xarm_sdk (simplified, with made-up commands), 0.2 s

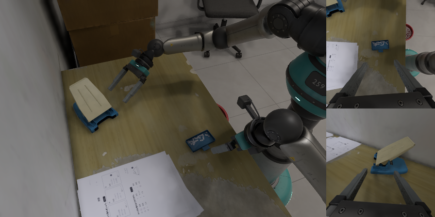R 458 -471 812, 87 17 -46, 19 -98 -1, 79. L 318 -51 892, -4 -42 -91, -100 9 1, 80. Camera 680 124 1475, -38 -51 -77, -82 57 2
right.set_servo_cartesian([457.6, -470.7, 811.8, -178.9, -62.4, 9.8])
right.set_gripper_position(837)
left.set_servo_cartesian([317.9, -51.1, 891.5, 179.7, -24.7, -95.2])
left.set_gripper_position(845)

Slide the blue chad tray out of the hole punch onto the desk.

right.set_servo_cartesian([441.8, -474.6, 821.1, -178.8, -62.5, 9.8])
left.set_servo_cartesian([318.1, -51.0, 891.5, 179.7, -24.6, -95.3])
